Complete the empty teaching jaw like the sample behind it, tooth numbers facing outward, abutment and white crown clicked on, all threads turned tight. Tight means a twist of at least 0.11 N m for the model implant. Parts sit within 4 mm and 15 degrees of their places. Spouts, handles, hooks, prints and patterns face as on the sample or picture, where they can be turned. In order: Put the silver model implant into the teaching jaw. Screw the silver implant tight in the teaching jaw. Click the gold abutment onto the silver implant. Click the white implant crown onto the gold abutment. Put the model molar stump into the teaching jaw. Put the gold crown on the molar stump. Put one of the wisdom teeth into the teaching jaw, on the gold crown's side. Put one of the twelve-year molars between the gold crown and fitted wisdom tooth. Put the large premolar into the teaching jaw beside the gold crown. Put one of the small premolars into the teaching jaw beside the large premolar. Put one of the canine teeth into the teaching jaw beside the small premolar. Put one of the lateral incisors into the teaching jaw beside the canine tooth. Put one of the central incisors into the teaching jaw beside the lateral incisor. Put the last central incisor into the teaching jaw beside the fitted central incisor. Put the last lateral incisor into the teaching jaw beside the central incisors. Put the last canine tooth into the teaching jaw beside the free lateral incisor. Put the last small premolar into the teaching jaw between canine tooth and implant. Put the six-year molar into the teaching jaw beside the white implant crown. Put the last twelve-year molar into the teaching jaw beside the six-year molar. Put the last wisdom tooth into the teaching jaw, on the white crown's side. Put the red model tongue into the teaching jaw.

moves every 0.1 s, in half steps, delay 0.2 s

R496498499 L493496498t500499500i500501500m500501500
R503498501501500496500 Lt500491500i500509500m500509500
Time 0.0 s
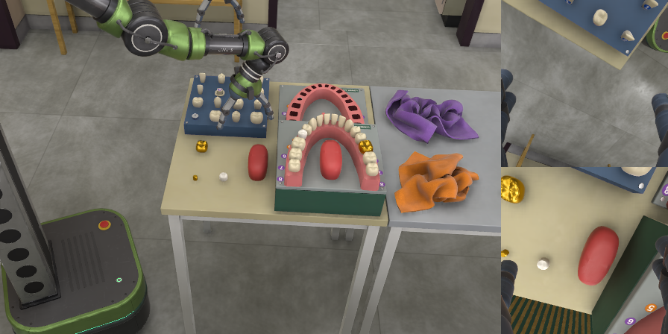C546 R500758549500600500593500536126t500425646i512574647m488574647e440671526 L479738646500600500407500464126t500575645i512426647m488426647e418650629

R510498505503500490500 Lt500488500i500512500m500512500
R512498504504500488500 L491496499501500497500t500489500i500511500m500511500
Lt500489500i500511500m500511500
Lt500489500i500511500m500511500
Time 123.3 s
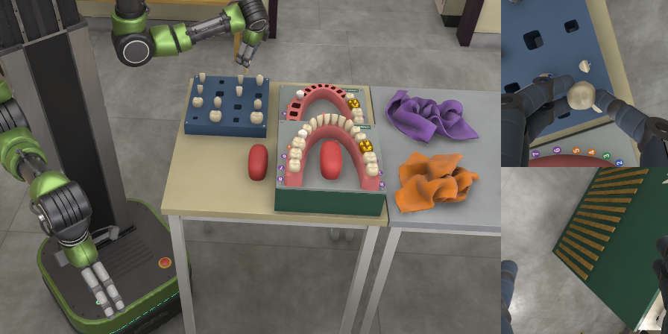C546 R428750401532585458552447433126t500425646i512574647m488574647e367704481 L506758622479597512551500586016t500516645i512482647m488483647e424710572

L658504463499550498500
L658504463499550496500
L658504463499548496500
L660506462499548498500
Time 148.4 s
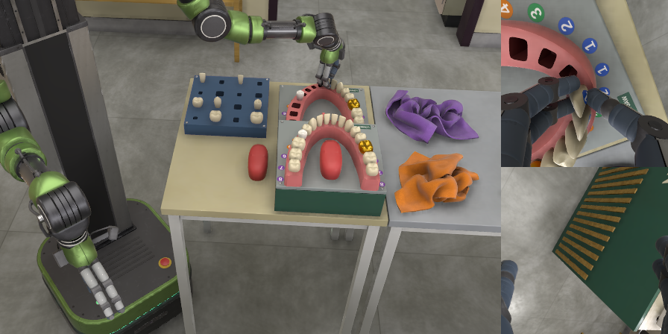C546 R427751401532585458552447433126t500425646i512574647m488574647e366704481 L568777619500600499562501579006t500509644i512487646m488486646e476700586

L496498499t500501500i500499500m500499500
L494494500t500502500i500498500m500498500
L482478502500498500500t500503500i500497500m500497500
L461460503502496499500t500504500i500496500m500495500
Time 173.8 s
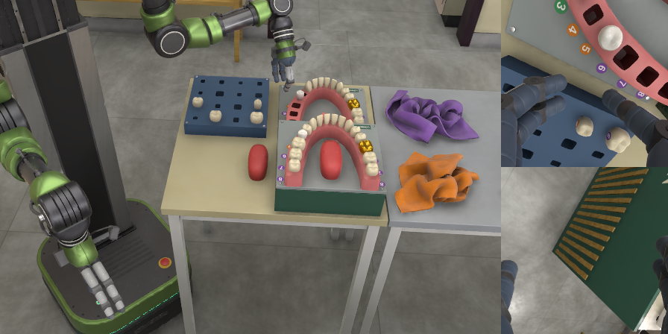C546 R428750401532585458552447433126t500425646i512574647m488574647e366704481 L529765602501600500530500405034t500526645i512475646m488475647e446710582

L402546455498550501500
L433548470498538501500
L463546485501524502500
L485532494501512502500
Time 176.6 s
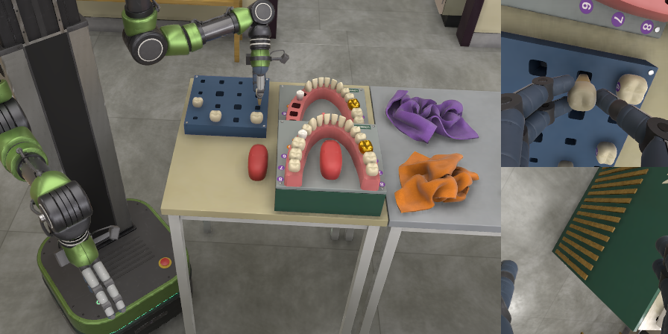C546 R428750401532585458552447433126t500425646i512574647m488574647e366704481 L512764593500600500507500400018t500517644i512482646m488483646e432711575

L641462553498412501500t500484494i500512496m500514495
L641512553500414500500
L624550548499418498500
L581568534501434497500t500485494
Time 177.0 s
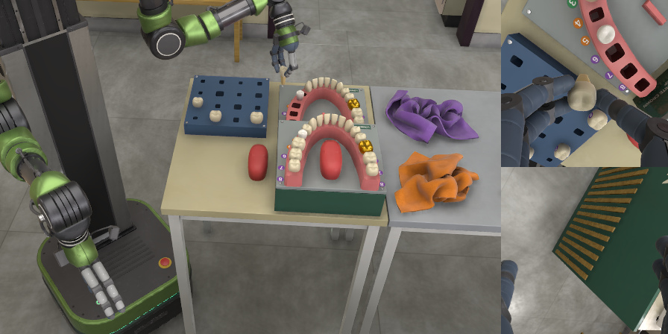C546 R428750401532585458552447433126t500425646i512574647m488574647e366704481 L533752601499600500556500417017t500517645i512482646m488483646e444710580

L540566518501454497500
L510546505501476497500
L498524501501490497500
Lt500487496i500510497m500512496
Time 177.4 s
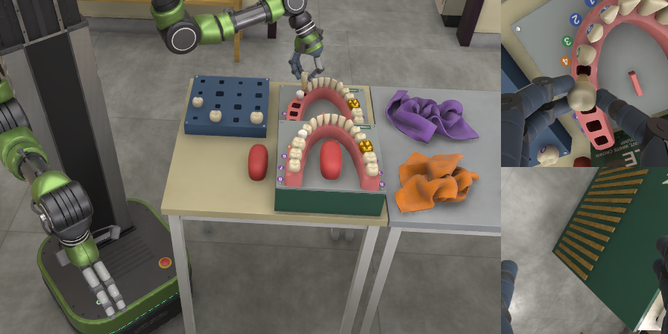C546 R428750402532585458552447433126t500425646i512574647m488574647e366704481 L548763607499600499582500443017t500517644i512482646m488483646e454708584

Lt500490497i500508497m500510497
hold
hold
hold
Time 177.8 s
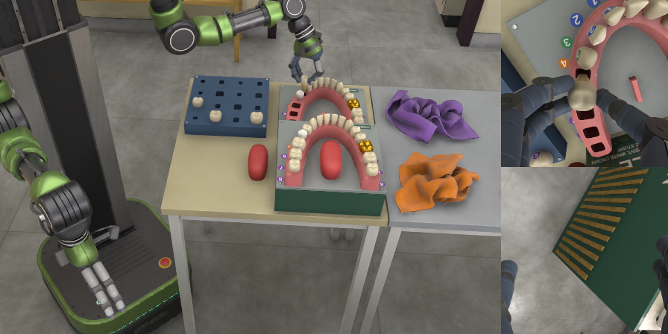C546 R428750402532585458552447433126t500425646i512574647m488574647e366704481 L547765607500600500584500445017t500517645i512482646m488483647e453708584

L498510501
L497524499499498498500
L497534499
L496536499
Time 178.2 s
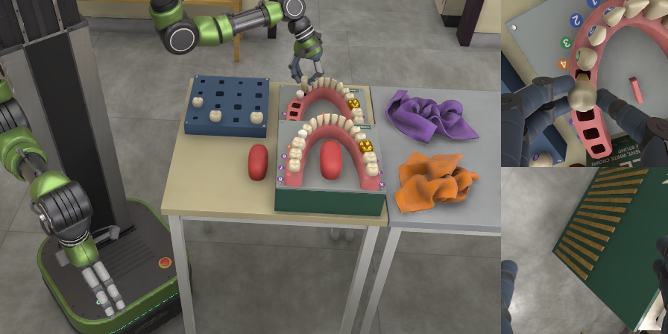C546 R428750401532585458552447433126t500425646i512574647m488574647e366704481 L548766607500600500584500445017t500517645i512483646m488483647e453708584

L498536501
L499536503
L498536501
L496534501t500488495i500509497
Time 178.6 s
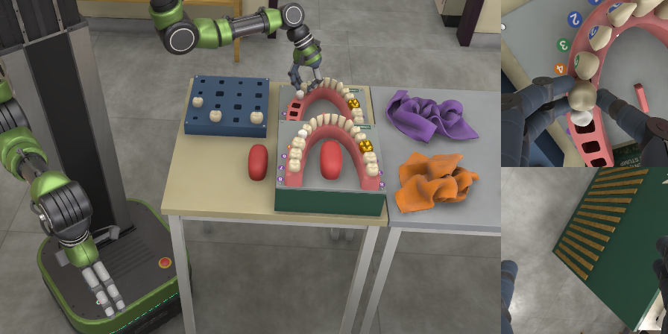C546 R428750402532585458552447433126t500425646i512574647m488574647e366704481 L548773606501600500584499446017t500517645i512483646m488483647e453708584

L496524501t500487495i500510497m500512496
Lt500486494i500511496m500513495
Lt500485494i500512496m500514495
hold
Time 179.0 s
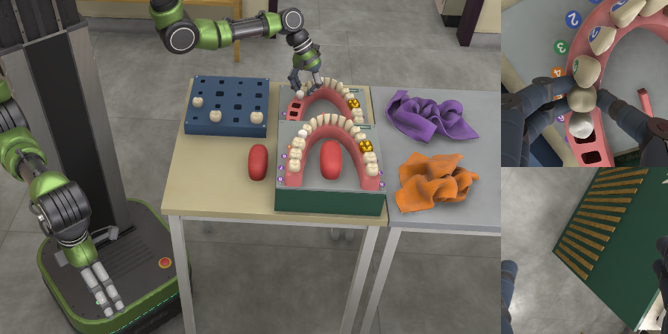C546 R427750401532585458552447433126t500425646i512574647m488574647e366704481 L548776606501600500584499446017t500517644i512483646m488484646e454708584

Lt500484494i500511497m500513496
L496514501t500488496i500508498m500510497
L496506501t500496499i500503499m500504499
L496500501t500501500i500499500m500499500
L498498501t500502500i500498500m500498500
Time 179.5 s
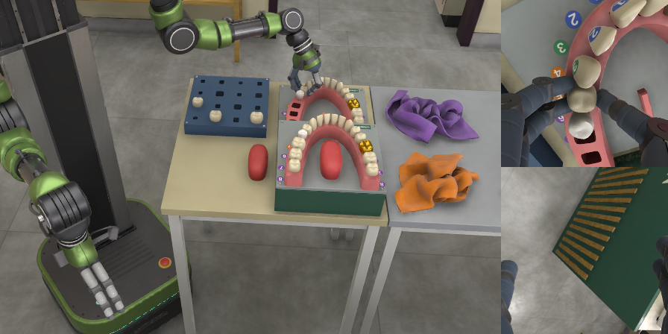C546 R427751401532585458552447433126t500425646i512574647m488574647e366704481 L548776606501600500584499446016t500517644i512483645m488484646e454708584

L498492501498502501500t500503500i500497500m500497500
L492476496500510500500t500504500i500496500m500496500
L482456491500522500500t500510500i500489500m500488500
L456444469500542500500t500509501i500490501
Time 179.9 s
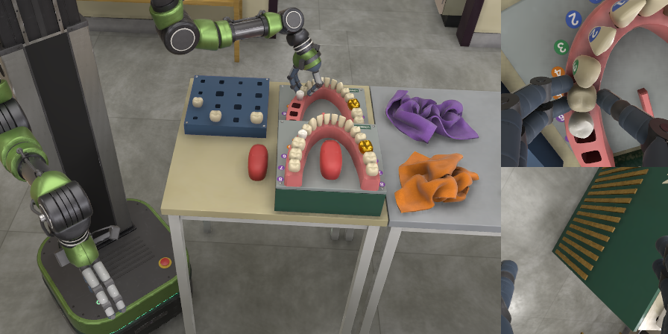C546 R428750401532585458552447433126t500425646i512574647m488574647e367704481 L548776606501600499584499446021t500519644i512481646m488481646e453708584

L424446446500558500500i500494501m500493500
L398462425500572500500t500503501
L384480415501578502500
L378498409501580502500t500501500
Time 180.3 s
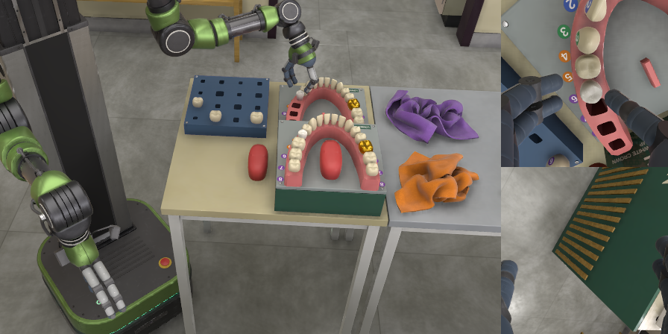C546 R428750402532585458552447433126t500425646i512574647m488574647e366704481 L541768602501600500570499429041t500529645i512471646m488471646e448709582

L384510413501576502500
L418510439498554501500
L455510467498532501500
L463526472498532501500
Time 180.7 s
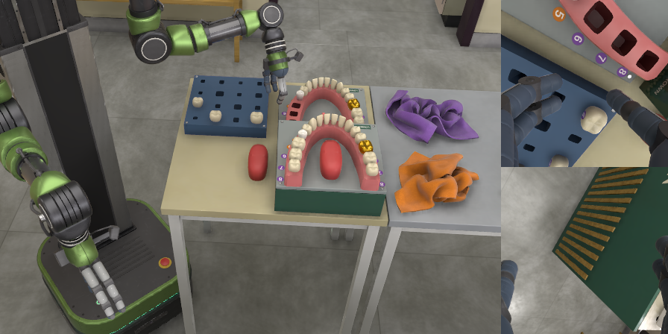C546 R428750401532585458552447433126t500425646i512574647m488574647e366704481 L521766586501600501530501405042t500530645i512471647m488471646e434711575

L452546464499542503500
L456556469501542502500
L470552481500530500500
L487534494
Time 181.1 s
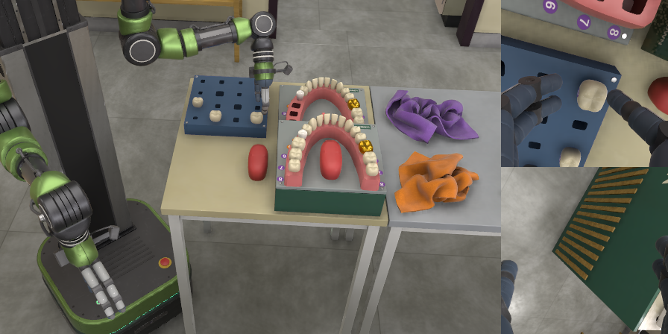C546 R428750401532585458552447433126t500425646i512574647m488574647e366704481 L512771580500600500507500400042t500530645i512471647m488471646e428711574

L496516499
hold
hold
hold
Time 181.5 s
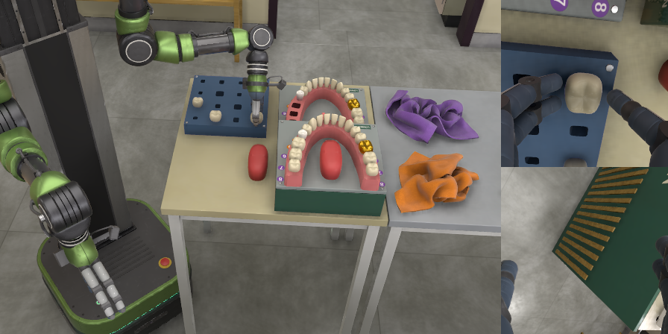C546 R428750401532585458552447433126t500425646i512574647m488574647e366704481 L509778577500600500493500400042t500530645i512471647m488471646e427711574

hold
hold
L500500500
L501500502
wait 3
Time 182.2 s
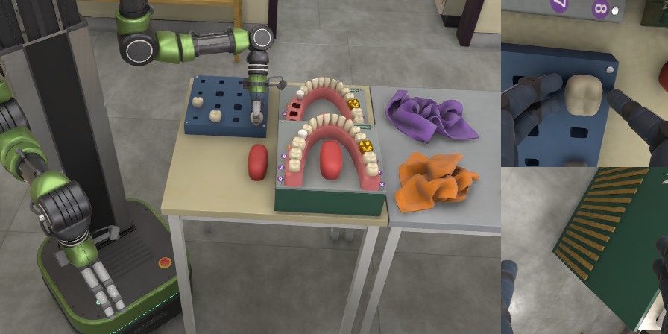C546 R428750401532585458552447433126t500425646i512574647m488574647e366704481 L509778577500600500493500400042t500530645i512471647m488471646e427711574

L496502501t500496500i500504500m500503500
L496504501t500495500i500505500m500504500
Lt500495500i500505500
Lt500495500i500505500m500504500
Lt500495500i500505500m500504500
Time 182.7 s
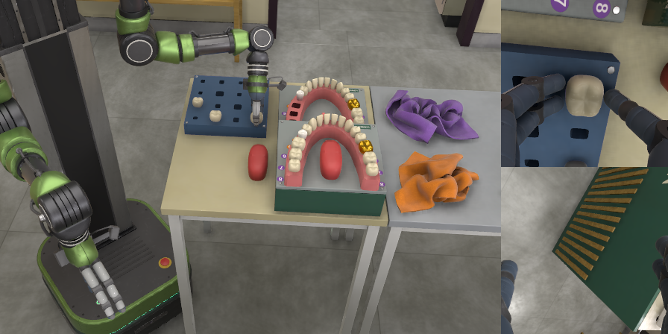C546 R428750401532585458552447433126t500425646i512574647m488574647e366704481 L509778577500600500494500400036t500527645i512474647m488473646e427711574

Lt500499500i500505500m500504500
Lt500499500i500501500m500500501
Lt500492497i500506498m500504499
Lt500484494i500510496m500509497
Lt500481493i500514495m500514496
